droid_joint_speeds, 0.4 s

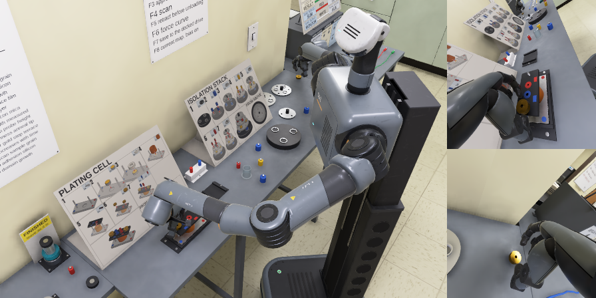R joints -41 51 47 49 69 -38 -1, -41 -882 36, 0 0 -100, 25 -97 0, 24, tips 17 19 108, 26 74 109, 6 44 75, -13 40 67. L joints 64 41 -72 72 114 -62 -74, 592 87 65, 0 1 -100, 22 98 1, 25, tips 17 -17 108, 26 -72 109, 6 -44 70, -13 -41 62. Torso joints 754. Base. Camera 505 948 1167, -6 -74 -67, -100 8 0

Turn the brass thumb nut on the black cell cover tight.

[-0.01, -0.01, 0.00, 0.02, -0.01, 0.00, 0.02, 0.76, 0.000, 0.000, 0.000, 0.000, 0.000, 0.000, 0.000, 0.000, 0.000, 0.000, 0.000, 0.000, 0.03, 0.51, -0.50, 0.93, -1.07, 1.21, 2.35, 0.78, 0.000, -0.003, 0.000, 0.000, 0.000, 0.000, 0.000, 0.002, 0.003, 0.000, 0.001, 0.003, 0.000, 0.000, 0.000, 0.000]
